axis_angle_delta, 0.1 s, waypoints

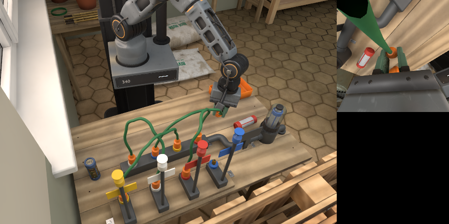R 493 264 100, 6 -13 -99, -45 -89 9, 23. Base. Camera 1049 -69 752, -66 17 -73, 23 97 1

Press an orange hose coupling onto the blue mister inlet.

position: 8.4 -1.7 1.6; rotation: -0.43 -0.89 -0.16 19.6; gripper: 0.0
base: 0.0 0.0 0.0
